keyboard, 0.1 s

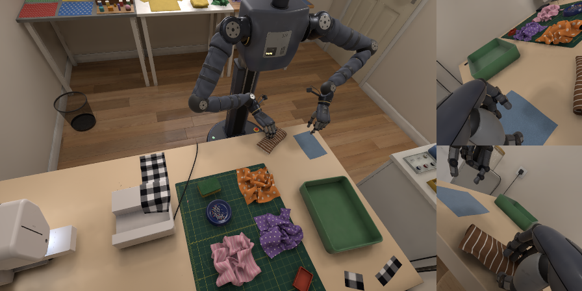R 353 903 745, 30 88 -36, 55 -47 -69, 26, tips 16 26 124, 21 68 125, 4 68 126, -12 69 122, -27 71 109. L 565 849 752, -20 96 -17, 2 18 98, 25, tips 15 -19 124, 15 -75 125, 6 -43 74, -10 -40 66, -22 -39 60. Base. Camera 1677, 6 81 58, 100 -8 0

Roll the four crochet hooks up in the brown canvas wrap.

R> d1 s1 z2 L> x1
